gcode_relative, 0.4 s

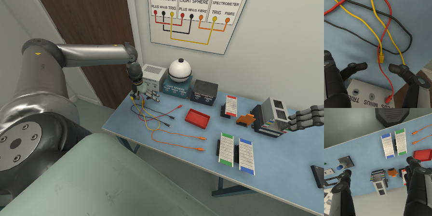R 496 -260 1170, 0 0 -100, 0 100 0, 126, tips 0 -75 145, 23 74 147, 0 74 147, -23 74 147. L 501 440 898, 9 -2 -100, -49 87 -6, 45, tips 0 32 129, 23 -103 129, 0 -30 130, -23 -98 133. Base. Head 33 51. Camera 119 42 1476, 52 34 -78, 55 -84 0

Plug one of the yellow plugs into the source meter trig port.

T2 G91 G1 X1.7 Y-9.0 Z-3.1 A0.2 B0.2 C4.9 S44.6
